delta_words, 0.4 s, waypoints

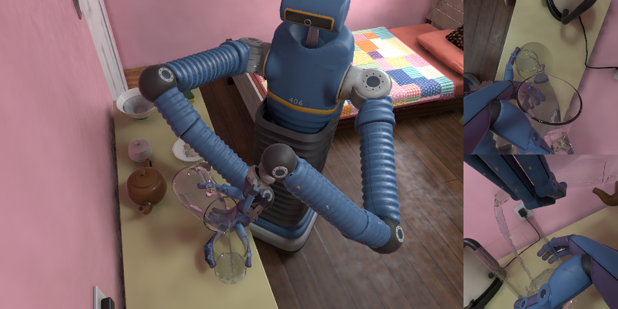R 0 923 413, 1 24 -97, -100 -1 -1, 90, tips 15 -7 143, 23 96 142, 6 98 142, -11 99 137. L -67 746 507, -96 26 8, -24 -95 23, 95, tips 5 6 144, 26 -101 142, 8 -106 141, -9 -107 137. Camera 987, 0 74 67, 100 0 0

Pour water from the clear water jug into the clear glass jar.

R right 0 tipaway 0 close 15t501539499i498471498m499483499r500491500 L up 4 away 2 tipaway 1 tipleft 1 close 15t509463501i496535497m498525499r499508501
